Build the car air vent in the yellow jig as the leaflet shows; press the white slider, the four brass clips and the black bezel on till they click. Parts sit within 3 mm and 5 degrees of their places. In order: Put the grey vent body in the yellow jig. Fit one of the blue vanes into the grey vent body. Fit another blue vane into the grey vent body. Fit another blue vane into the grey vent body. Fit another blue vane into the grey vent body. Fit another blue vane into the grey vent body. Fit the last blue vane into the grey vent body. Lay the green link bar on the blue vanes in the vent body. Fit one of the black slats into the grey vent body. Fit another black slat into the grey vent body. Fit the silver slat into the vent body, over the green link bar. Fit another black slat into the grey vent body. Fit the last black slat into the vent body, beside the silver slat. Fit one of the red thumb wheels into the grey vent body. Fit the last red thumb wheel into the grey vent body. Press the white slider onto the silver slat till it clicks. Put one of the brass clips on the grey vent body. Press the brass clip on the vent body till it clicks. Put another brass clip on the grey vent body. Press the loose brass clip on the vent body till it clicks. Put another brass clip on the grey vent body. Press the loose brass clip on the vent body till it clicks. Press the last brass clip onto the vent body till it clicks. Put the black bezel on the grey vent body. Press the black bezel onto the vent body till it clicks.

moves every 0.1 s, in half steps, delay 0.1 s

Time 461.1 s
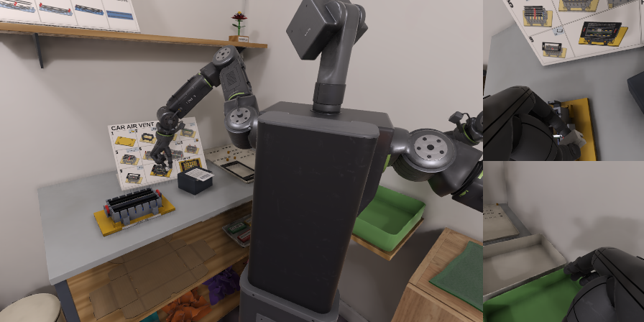C524 R637570422449585511524501597080t513490603i518589604m503590605r489590602l476588586e659568329 L428607467536592484588461473002t514471605i514450605m506462553r491464547l482465543e488510480

hold
hold
hold
hold
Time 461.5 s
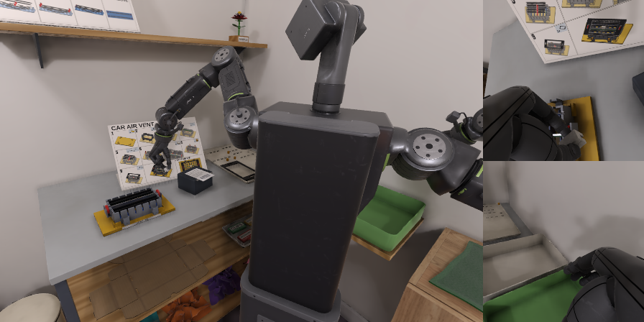C524 R636570424449585511523502597080t513490603i518589604m503590605r489590602l476588586e660568330 L428607468536592483588461474002t514471605i514450605m506462553r491464547l482465543e487510478

L480504491511508501500
L460514490520516504500
L441524487528524506500
L432528482533528506500
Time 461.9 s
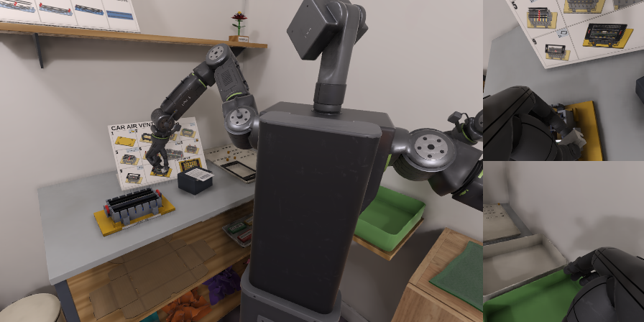C524 R637570423449585511523502597080t513490603i518589604m503590605r489590602l476588586e660569329 L424608467534593488587464467002t514471605i514450605m506462553r491464547l482465543e482509476

L432528475536530508500
L437528469536530510500
L446528460531530519500
L455530453524530527500
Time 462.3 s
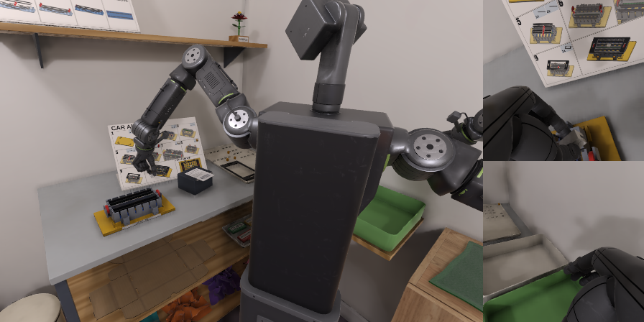C524 R636570423449585511523502597080t513490603i518589604m503590605r489590602l476588586e660568329 L413613464530595501580476446002t514471605i514450605m506462553r491464547l482465543e464510468

L465530443518528534500
L471532435515528535500
L475532432513526534500
L476534438511522531500
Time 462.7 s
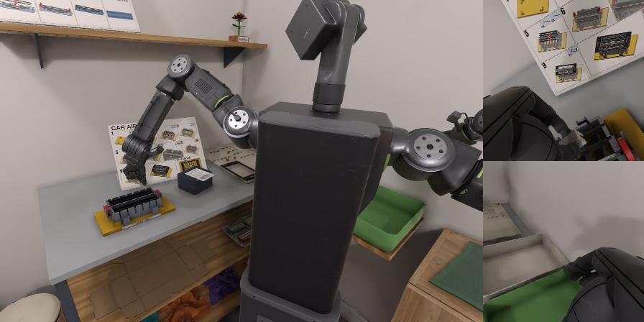C524 R636570423449585511523502597080t513490603i518589604m503590605r489590602l476588586e660568329 L406619455513599508572496431002t514470605i514450605m506462553r491464547l482465543e453518464

L475536448507516522500
L475534462
L481524476
L490512488
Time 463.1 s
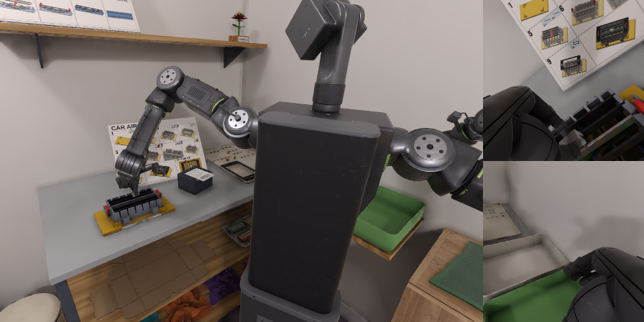C524 R636570423449585511523502597080t513490603i518589604m503590605r489590602l476588586e660568329 L402625447502599512566507425002t514471605i514450605m506462553r491464547l482465543e444527460

hold
hold
hold
L500502500
L500506500
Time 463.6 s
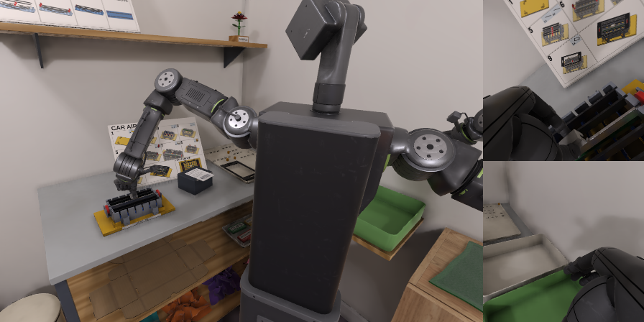C524 R636570423449585511523502597080t513490603i518589604m503590605r489590602l476588586e660568329 L401626446502599511566507425002t514471605i514450605m506462553r491464547l482465543e443529459

L499510502
L499512502
L500514500
L500512500
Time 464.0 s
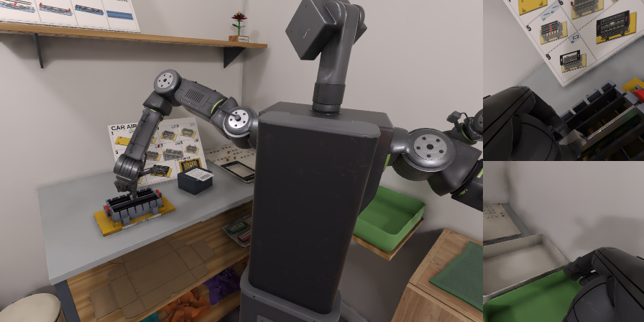C524 R636570423449585511523502597080t513490603i518589604m503590605r489590602l476588586e660568330 L401627446502599511566507425002t514471605i514450605m506462553r491464547l482465543e442530459

L499510497
L497506496
L497504496499500502500
L499502497495500504500
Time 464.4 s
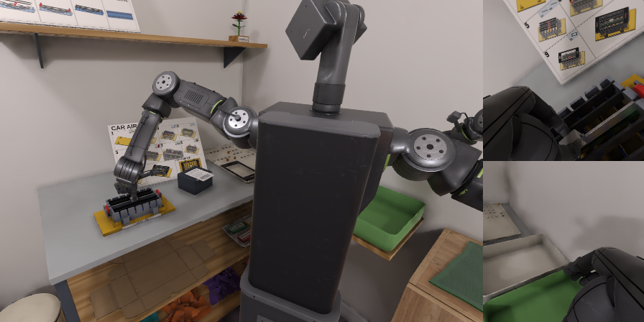C524 R636570423449585511523502597080t513490603i518589604m503590605r489590602l476588586e660568329 L400629446502599511566507425002t514471605i514450605m506462553r491464547l482465543e441531458

L502502501494500508500
L504500502492500511500
L504500502493500510500
L503500499
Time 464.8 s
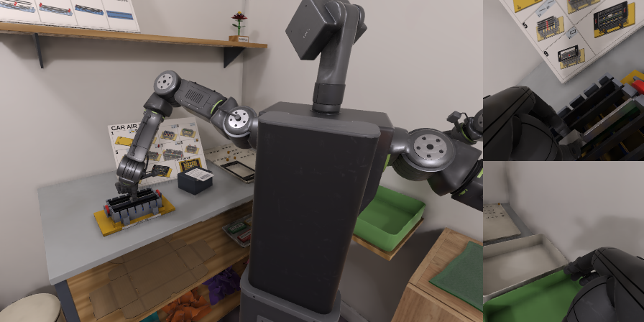C524 R636570423449585511524502597080t513490603i518589604m503590605r489590602l476588586e660568329 L400630446497600508565508425002t514471605i514450605m506462553r491464547l482465543e442531459

hold
hold
hold
L500504500t500490496i501511496
L500508500t500489496
